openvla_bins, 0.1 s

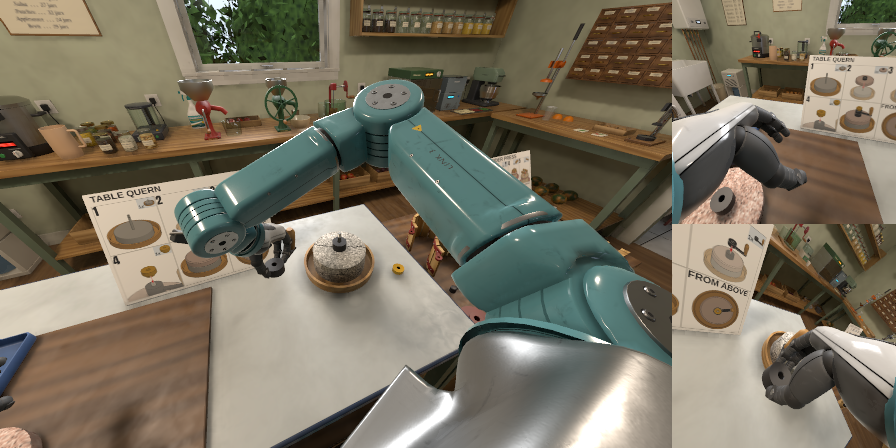R -137 89 496, 0 78 62, 38 -57 72, 33, tips 15 22 124, 24 70 125, 6 71 125. L -464 218 303, 35 27 90, 83 34 -43, 57, tips 15 -11 125, 24 -83 126, 6 -84 125. Base. Head -42 38. Camera 555, 0 -78 -62

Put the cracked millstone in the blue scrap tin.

128 128 128 128 128 128 49 128 128 128 128 128 128 128 128 128 128 128 128 128 128 128 153 128 128 128 128 128 128 128 128 128 127 128 123 128 128
